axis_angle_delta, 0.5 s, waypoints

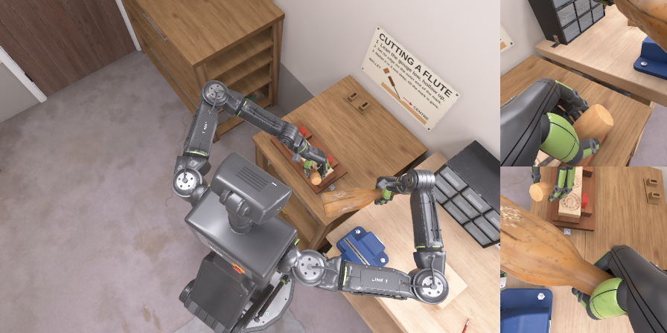R 409 -300 1071, -41 -16 -90, 63 67 -40, 0, tips 14 46 120, 22 47 124, 4 44 123, -12 47 122, -27 46 109. L 409 -60 981, -29 -28 -92, -62 78 -4, 32, tips 15 -20 125, 23 -67 126, 3 -66 125, -12 -63 121, -27 -62 109. Base. Camera -173 -203 2278, 33 26 -91, 59 -81 -2

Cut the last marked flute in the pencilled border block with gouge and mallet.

right position: 0.0 0.1 0.2; rotation: 0.82 0.57 -0.01 1.1; thumb: 1.1 3.3 -2.0; index: -0.5 -3.6 -2.6; middle: 0.1 -1.0 -0.6; little: 0.0 0.0 0.0
left position: -0.1 0.1 0.3; rotation: -0.28 0.68 0.68 0.1; gripper: 1.7; thumb: 0.4 -4.0 -1.5; index: -0.2 2.2 -0.8; middle: 0.1 1.0 -0.4; ring: 0.0 0.5 -0.2; little: 0.0 -0.1 0.0
base: 0.0 0.0 0.0
